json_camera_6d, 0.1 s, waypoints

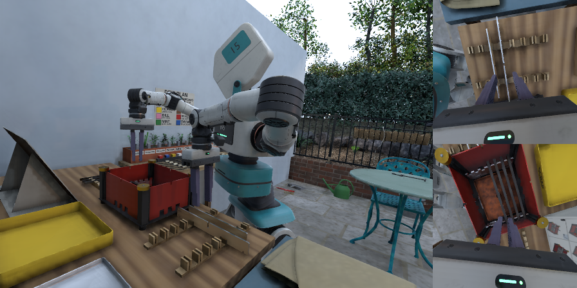R -330 59 886, -1 100 2, -90 0 -43, 16. L -45 180 685, 0 100 8, -64 6 -76, 45. Base. Camera 387, 7 -99 -14
{"right": {"position": [-0.330, 0.059, 0.886], "rotation": [0.434, 0.023, -0.901, -0.901, 0.000, -0.434], "gripper": 0.016}, "left": {"position": [-0.045, 0.180, 0.685], "rotation": [0.765, 0.047, -0.642, -0.643, 0.063, -0.763], "gripper": 0.045}, "base": [0.000, 0.000, 0.000]}

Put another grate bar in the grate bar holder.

{"right": {"position": [-0.257, 0.085, 0.825], "rotation": [0.777, 0.002, -0.630, -0.629, 0.067, -0.775], "gripper": 0.016}, "left": {"position": [-0.046, 0.181, 0.685], "rotation": [0.765, 0.044, -0.642, -0.644, 0.063, -0.763], "gripper": 0.045}, "base": [-0.001, 0.000, 0.000]}
